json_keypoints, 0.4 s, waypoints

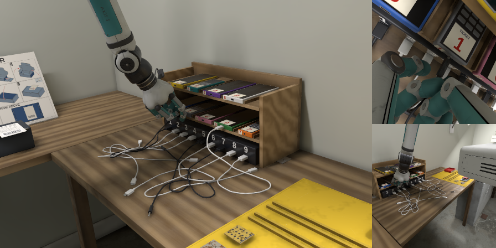R 662 188 81, 54 0 -84, -12 -99 -8, 21, tips 0 -20 144, -21 7 91, 12 16 147, 15 0 115, 10 -8 116. Base. Camera 165 -793 459, 45 83 -34, 86 -50 -7
{"arm": {"points": [597.4, 188.0, 181.9, 664.4, 208.6, 82.3, 659.6, 167.9, 79.2], "thumb": [0.0, -20.5, 143.7], "index": [-21.0, 6.6, 90.6], "middle": [11.7, 16.3, 146.8], "ring": [15.1, 0.5, 114.6], "little": [10.1, -8.5, 116.1]}, "base": [0.0, 0.0, 0.000]}

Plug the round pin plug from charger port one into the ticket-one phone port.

{"arm": {"points": [598.0, 187.9, 182.3, 665.9, 221.4, 83.4, 657.9, 155.1, 78.1], "thumb": [0.0, -47.0, 145.3], "index": [-20.0, 6.5, 93.3], "middle": [16.7, 23.3, 146.8], "ring": [12.3, -14.3, 98.2], "little": [16.5, 5.5, 99.5]}}
